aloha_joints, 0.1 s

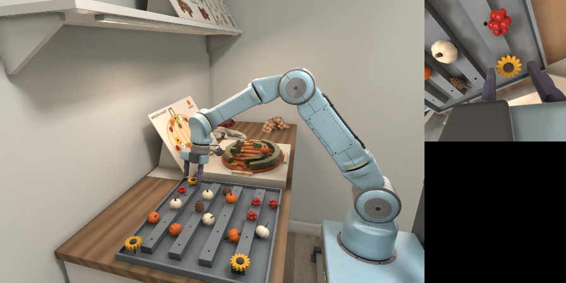R joints 4 32 3 89 -7 66 -97, 618 17 927, 7 19 -98, 95 -32 1, 50. Torso joints 408. Base. Camera 291 802 1363, 30 -89 -34, -95 -31 -4
[0.077, 0.551, 0.058, 1.549, -0.114, 1.153, -1.697, 0.70, 0.408, 0.000, 0.000, 0.000]

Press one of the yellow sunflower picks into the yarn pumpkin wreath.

[0.063, 0.564, 0.036, 1.569, -0.083, 1.115, -1.706, 0.70, 0.407, 0.000, 0.000, 0.000]
